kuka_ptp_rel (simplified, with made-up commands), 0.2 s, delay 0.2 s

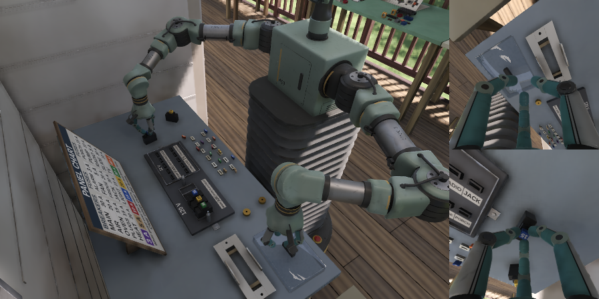R joints 91 43 -115 77 -105 79 -91, 560 -334 63, -1 0 -100, 19 -98 -1, 17, tips 0 -15 147, 15 8 147, -14 8 147. L joints 87 74 -89 116 -126 107 12, 403 398 160, 1 0 -100, 100 7 1, 27, tips 0 22 147, 19 -11 147, -19 -11 147. Torso joints 388. Base. Camera 726 704 901, -33 -64 -69, -89 46 -1

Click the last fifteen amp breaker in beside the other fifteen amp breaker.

R: GRIP(0.5)
R: SET_thumb({thumb_x 0.0, thumb_y 3.4, thumb_z -3.5})
R: SET_index({index_x -9.0, index_y -6.0, index_z -5.3})
R: SET_middle({middle_x 8.9, middle_y -5.1, middle_z -4.8})
L: GRIP(27.3)
